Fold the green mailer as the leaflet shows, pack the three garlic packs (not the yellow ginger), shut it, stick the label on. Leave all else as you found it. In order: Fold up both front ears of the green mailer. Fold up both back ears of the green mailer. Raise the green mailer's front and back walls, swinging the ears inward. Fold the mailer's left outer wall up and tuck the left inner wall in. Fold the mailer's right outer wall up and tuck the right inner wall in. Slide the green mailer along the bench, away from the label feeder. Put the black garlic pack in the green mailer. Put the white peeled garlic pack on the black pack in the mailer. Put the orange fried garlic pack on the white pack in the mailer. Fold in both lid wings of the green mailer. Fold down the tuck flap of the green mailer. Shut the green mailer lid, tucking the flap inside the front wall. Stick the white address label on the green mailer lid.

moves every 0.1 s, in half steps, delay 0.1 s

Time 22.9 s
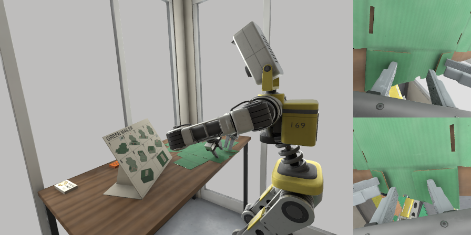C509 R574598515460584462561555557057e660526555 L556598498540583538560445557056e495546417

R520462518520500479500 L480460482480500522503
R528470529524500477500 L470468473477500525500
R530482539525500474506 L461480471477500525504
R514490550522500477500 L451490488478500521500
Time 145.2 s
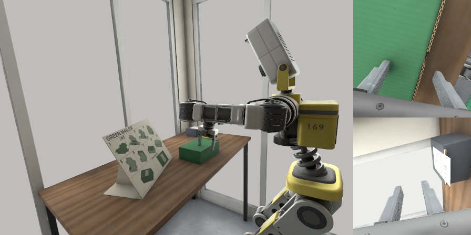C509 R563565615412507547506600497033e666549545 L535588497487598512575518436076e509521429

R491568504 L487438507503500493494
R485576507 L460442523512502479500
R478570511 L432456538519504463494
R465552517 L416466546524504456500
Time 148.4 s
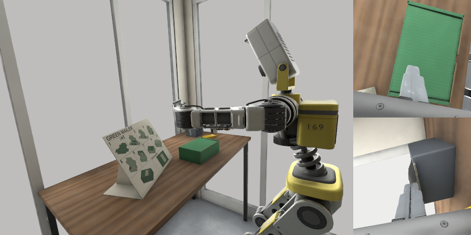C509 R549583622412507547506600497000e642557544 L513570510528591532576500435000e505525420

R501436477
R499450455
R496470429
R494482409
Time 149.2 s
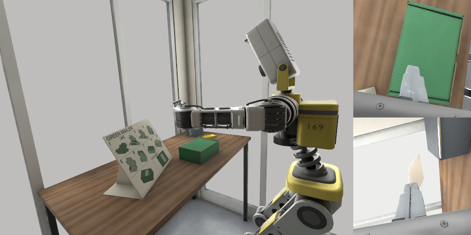C509 R549567597413508548507600496000e662563539 L513570510528591532576500435000e505526420

R495488397500500502500
R495488397
R495488397500502500500
R493490397
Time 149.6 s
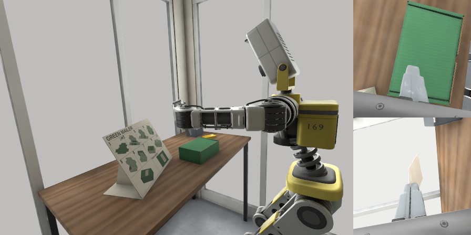C509 R548565574413507548506600496000e665572532 L513570510528591532576500435000e505525420

R493492397e487546456
R493496397e482548451
R493500397e479546449
R491506398500502500500e476544444
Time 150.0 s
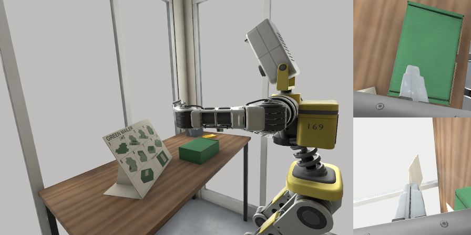C509 R546563552413507549506600496000e662582522 L513570510528591532576500435000e505525420

R492512400
R492516400
R489520398 L506504507
R490524402 L513508516
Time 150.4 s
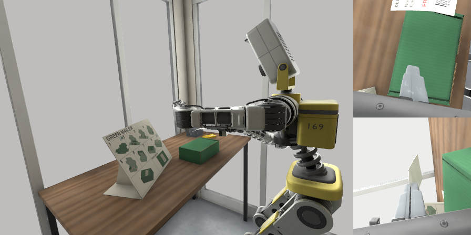C509 R544566527414507550506600496000e656593505 L513570510528591532576500435000e505525421

R492530422500502500500 L524514530
R495536444 L535520540
R496544470500500498500 L540524547
R500550488497498496500 L538524545
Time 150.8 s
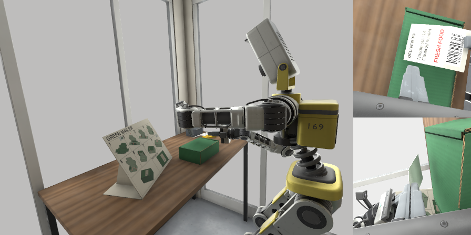C509 R543571513414507551506600496000e655597494 L518572516528591532576500435000e507527426

R500544498493498493500 L527528533
R500536502492500489500 L516532519
R500524500494500491500 L506528507
R500514500494500493500 L502518502
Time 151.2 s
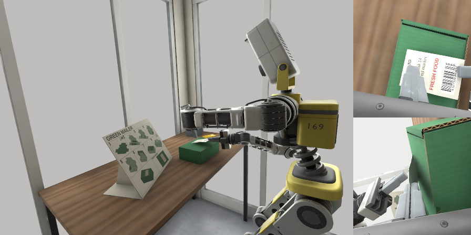C509 R543580512415513550511599492000e657597492 L524579523528591532576500435000e511529433

R500506500 L502508500
L500504500
hold
hold
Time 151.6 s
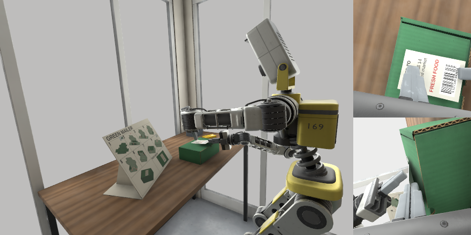C509 R543582512415517550514598490000e657597492 L525581523528591532576500435000e511531433

L502508500
L500518500
L500522500
L500516500
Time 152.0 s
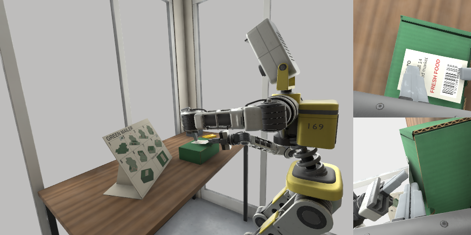C509 R543582512415517550514598490000e657597492 L525583523528591532576500435000e512532433

L500508500
R500500500500500500509
R500496500 L500508500
R500494500
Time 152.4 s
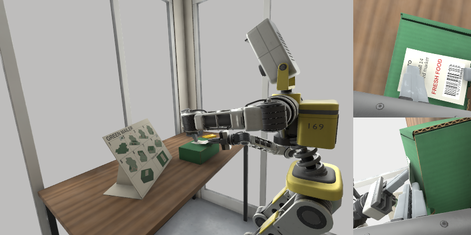C509 R543582511415517550514598490009e657597492 L525584523528590533576500435000e512532433

R505494497
R511496494
R522496489
R532494487500500500507
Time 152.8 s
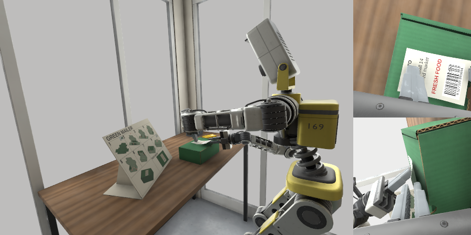C509 R544581511415517550514598490009e658597492 L525584523528590533576500435000e512532433

R539488500
R541484520500500500521 L500506500
R545478548 L500494500
R547474568500500500514 L504482497498500500528
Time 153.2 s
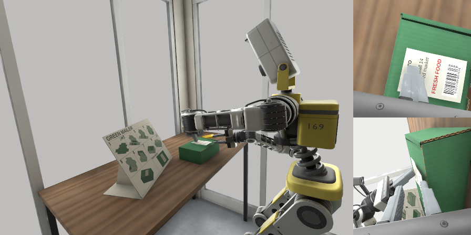C509 R552579511415517550514599490032e665595493 L525584523528590533576500435000e512532433

R546472572 L525478481
R542474565500500500505 L547484460
R530482547 L550498455e478490462
R517488531 L542506465
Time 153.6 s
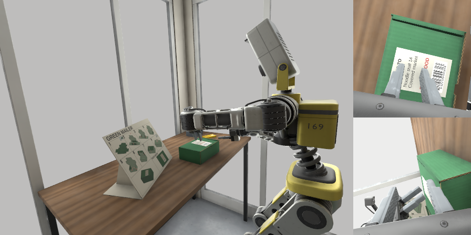C509 R562573525415517550514598490051e676587506 L530581519527591532576500435028e509530429

R507494515 L524514479
L507518493
L500522500
L500520502
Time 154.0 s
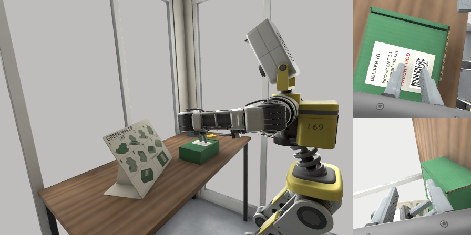C509 R564571529415517550514598490051e679584510 L535584514527591532576500435028e507530425

L500512500
R500502502
hold
hold
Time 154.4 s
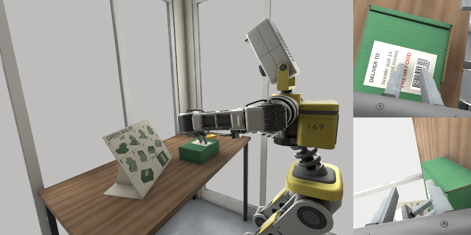C509 R564571529415517550514598490051e679584509 L535585514527591533576501435028e507531425

hold
R501500506 L500498500
R506496511500500500506 L500482498498500498505
R515492521 L498454488
R521488530500500500507 L492432469500500500516
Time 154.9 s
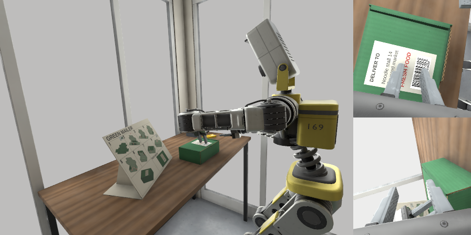C509 R565571531415517550514598490056e680583510 L535584514528591532576500435033e507531425

R526488538 L478432435
R529488541500500500505 L468440404500500500516
R527488539 L463446391
R523488534 L468450396500500498505
